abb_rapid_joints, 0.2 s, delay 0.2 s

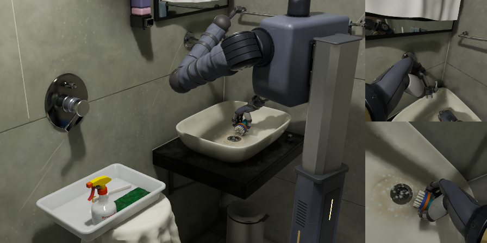R joints 17 35 -38 81 32 -40 12, 541 -251 775, 1 0 -100, 96 28 1, 46, tips 15 16 124, 21 78 125, 4 77 125, -12 72 122, -27 74 109. L joints 58 6 -53 103 20 -74 80, 573 -138 1213, 22 -64 -74, -97 -3 -26, 20, tips 15 -23 124, 16 -72 126, 6 -43 74, -10 -40 66, -22 -39 59. Torso joints 811. Base. Camera -911 1148 1622, 75 -54 -38, -58 -81 0
T_ROB_R: MoveAbsJ [17.2,35.5,-37.7,81.3,31.6,-40.5,12.4], vmax, fine, tool0;
T_ROB_R: g_MoveTo 46.4;
T_ROB_R: Set_thumb [15.3,16.0,124.1];
T_ROB_R: Set_index [21.4,78.3,125.2];
T_ROB_R: Set_middle [3.6,76.5,124.8];
T_ROB_R: Set_ring [-12.4,72.2,121.6];
T_ROB_R: Set_little [-27.4,74.2,109.1];
T_ROB_L: MoveAbsJ [58.5,5.8,-52.8,103.1,20.2,-73.8,79.7], vmax, fine, tool0;
T_ROB_L: g_MoveTo 19.8;
T_ROB_L: Set_thumb [14.9,-22.8,124.4];
T_ROB_L: Set_index [15.5,-71.8,125.7];
T_ROB_L: Set_middle [6.2,-43.3,73.8];
T_ROB_L: Set_ring [-9.7,-40.0,66.1];
T_ROB_L: Set_little [-21.5,-39.1,59.5];
Set_torso [811.1];
Set_base [0.0,0.0,0.0];

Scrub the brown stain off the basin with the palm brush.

T_ROB_R: MoveAbsJ [17.1,35.0,-37.6,82.3,28.3,-42.3,13.7], vmax, fine, tool0;
T_ROB_R: g_MoveTo 31.4;
T_ROB_R: Set_thumb [16.0,38.5,119.2];
T_ROB_R: Set_index [20.1,64.8,123.4];
T_ROB_R: Set_middle [3.7,70.8,123.2];
T_ROB_R: Set_ring [-12.4,70.2,120.7];
T_ROB_R: Set_little [-27.5,73.0,109.1];
T_ROB_L: MoveAbsJ [58.4,5.9,-52.8,103.2,20.2,-73.9,79.8], vmax, fine, tool0;
T_ROB_L: g_MoveTo 19.2;
T_ROB_L: Set_thumb [15.0,-23.0,124.4];
T_ROB_L: Set_index [15.5,-71.4,125.7];
T_ROB_L: Set_middle [6.1,-43.4,74.1];
T_ROB_L: Set_ring [-9.7,-40.0,66.2];
T_ROB_L: Set_little [-21.0,-39.1,59.4];
